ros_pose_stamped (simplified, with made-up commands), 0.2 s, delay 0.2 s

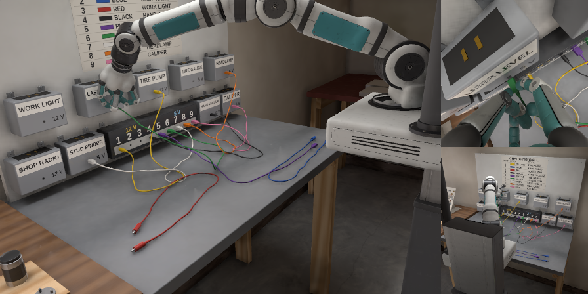R 830 360 242, 58 -3 -82, -82 -2 -58, 39, tips 0 28 100, 13 0 146, 16 22 109, -16 22 108, -12 0 145. Base. Camera -191 1038 526, 60 -71 -36, -78 -63 -5
pose: {position: {x: 0.8303, y: 0.3598, z: 0.2420}, orientation: {x: -0.679, y: 0.669, z: -0.225, w: 0.203}}
gripper: {position: 0.0388}
thumb: {thumb_x: 0.0000, thumb_y: 0.0282, thumb_z: 0.0995}
index: {index_x: 0.0130, index_y: -0.0004, index_z: 0.1458}
middle: {middle_x: 0.0160, middle_y: 0.0217, middle_z: 0.1086}
ring: {ring_x: -0.0161, ring_y: 0.0217, ring_z: 0.1083}
little: {little_x: -0.0120, little_y: 0.0000, little_z: 0.1453}
base: {forward: 0.0000, left: 0.0000, turn_left: 0.000}

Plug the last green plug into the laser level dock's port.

pose: {position: {x: 0.8372, y: 0.3597, z: 0.2424}, orientation: {x: -0.679, y: 0.668, z: -0.226, w: 0.204}}
gripper: {position: 0.0389}
thumb: {thumb_x: 0.0000, thumb_y: 0.0282, thumb_z: 0.1002}
index: {index_x: 0.0002, index_y: -0.0001, index_z: 0.1392}
middle: {middle_x: 0.0160, middle_y: 0.0218, middle_z: 0.1087}
ring: {ring_x: -0.0161, ring_y: 0.0218, ring_z: 0.1083}
little: {little_x: 0.0007, little_y: 0.0001, little_z: 0.1391}
base: {forward: 0.0001, left: 0.0000, turn_left: 0.000}
